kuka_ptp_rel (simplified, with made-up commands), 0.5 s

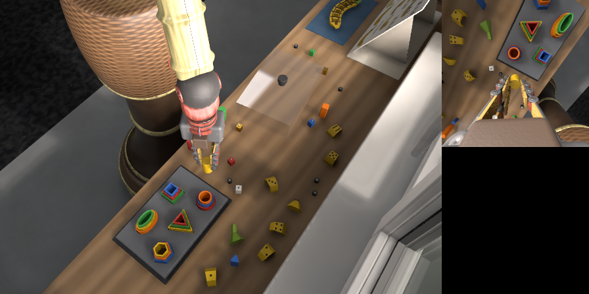R joints 18 25 43 94 1 18 30, 495 -145 893, 0 0 -100, -75 -66 0, 24. Torso joints 372. Base. Camera 859 -409 1684, -39 34 -85, 68 74 -2

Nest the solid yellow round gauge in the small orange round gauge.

PTP_REL {A1 3.43, A2 4.68, A3 -3.41, A4 -6.87, A5 0.52, A6 5.46, A7 -7.83}
GRIP(0.2)
